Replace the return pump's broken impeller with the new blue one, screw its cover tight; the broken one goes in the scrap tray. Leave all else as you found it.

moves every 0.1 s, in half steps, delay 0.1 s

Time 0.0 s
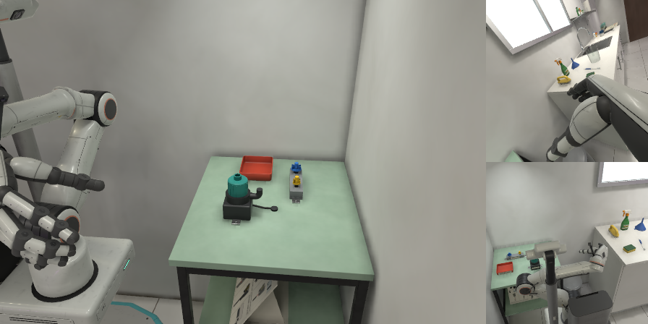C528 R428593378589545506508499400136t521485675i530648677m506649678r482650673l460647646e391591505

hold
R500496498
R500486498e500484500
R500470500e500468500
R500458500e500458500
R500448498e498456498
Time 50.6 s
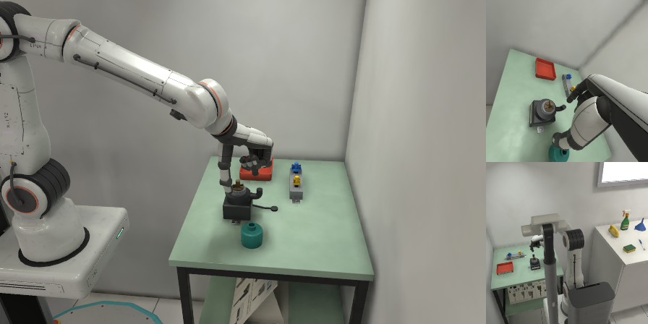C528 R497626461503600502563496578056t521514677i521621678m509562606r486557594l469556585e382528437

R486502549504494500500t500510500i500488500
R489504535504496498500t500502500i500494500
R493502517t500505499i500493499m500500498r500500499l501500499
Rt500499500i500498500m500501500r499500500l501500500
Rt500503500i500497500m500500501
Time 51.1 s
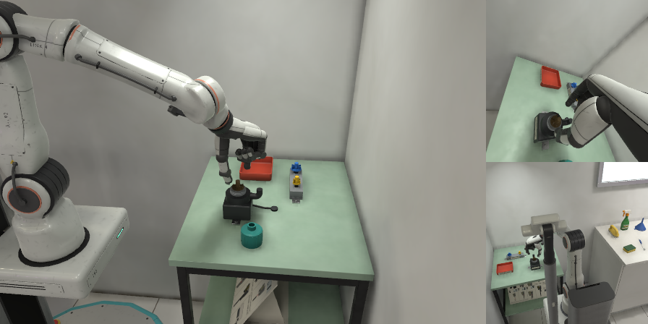C528 R495627472504600504560494580039t521525676i521607678m509562605r486557593l470556584e380527438

Rt500504500i500495500m500500501
Rt500501500i500499500
R498508500t500505500i500495500
R500518500t500504500i500496500
R500524498i500495500
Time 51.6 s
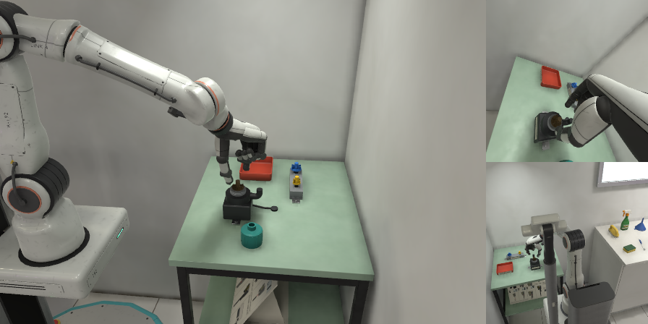C528 R495629472504600505560494580031t521530676i522602678m509562605r485557594l470556584e381527438

R500522498t500504500i499495500
R498518498t500504500i499495500
R498516498i500495500
R498510498t500504500i500494500
Ri500494500
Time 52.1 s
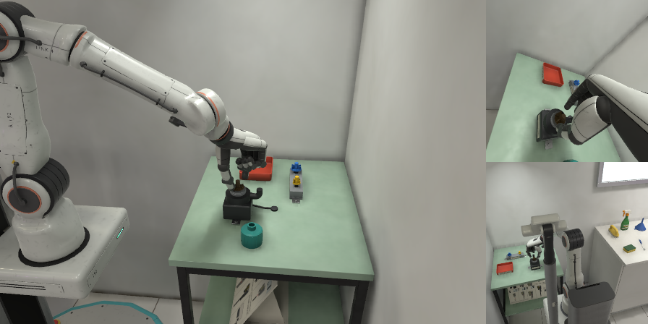C528 R495634472504600505560494580023t521535676i522596678m509562605r485557594l470556585e383528438

Rt500504500i500494500
Rt500504500i500494500
Rt500504500i500494500
Rt500504500i500494500
Rt500504500i501494500
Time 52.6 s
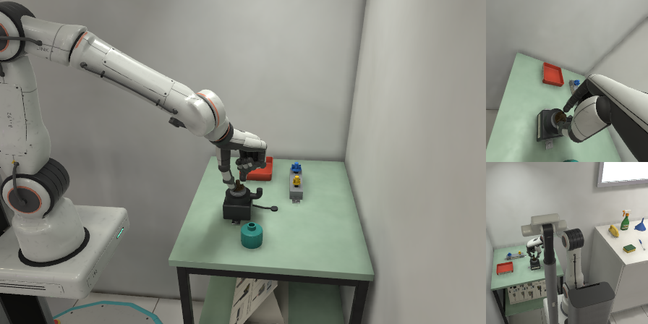C528 R495634472504600505560494580012t522540677i522586679m509562605r485557594l470556585e383528438

Rt500504500i501494500
Rt500504500i501494500
Rt500504500i501494500
Rt500505500i501493499
Rt500505500i501493499
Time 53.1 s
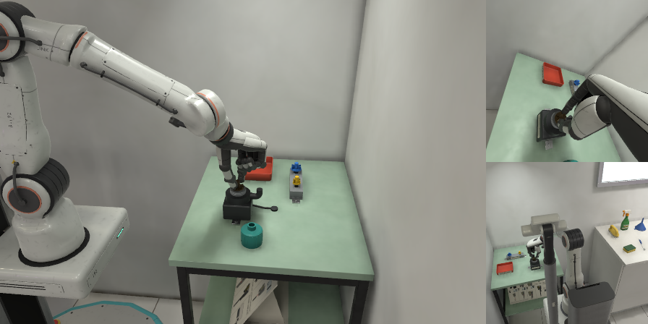C528 R495634472504600505560494580004t522546677i523580679m509562606r485557594l470556585e383528438

Rt500505500i500497499
Rt500506498i501492497
Rt501518494i503480492m500500496r500501496l500500497
Rt503528489i506469486r501500496l501500496
Rt503524492i505473489m500500495r500500496l501501496
R500490498t502515495i504481493m500500495r500500496l501501496
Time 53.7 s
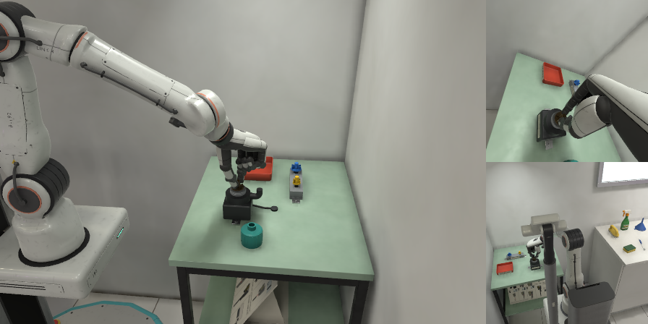C528 R495634472504600505560494580000t521549676i523577678m509562602r486557591l470556582e383528438

R498482498t501512496i503484494r500500496
R498474500t502516495i503481493m500500496r500501496l500501497
R498470500t502520493i503478491m500500496r500501496l500501497
R498460498t503524492i504475490m500500496r500501496l500501497
R500452498t503527490i505473488m500500496r500501496l500501497
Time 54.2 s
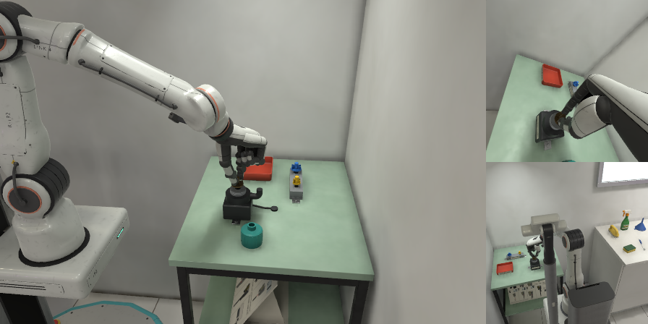C528 R495631472504600505560494580000t521549676i523577678m509562596r486558585l470558577e381528438

R500448502500498500500t504530489i506470487m500500496l500501497
R501450510t504531488i506469485m500501496r499502497
R507466536500494502500
R516488567500490502500t504529489i506471487m500502498
R524502588498486502500t504526491i505474489r500502499l500500499
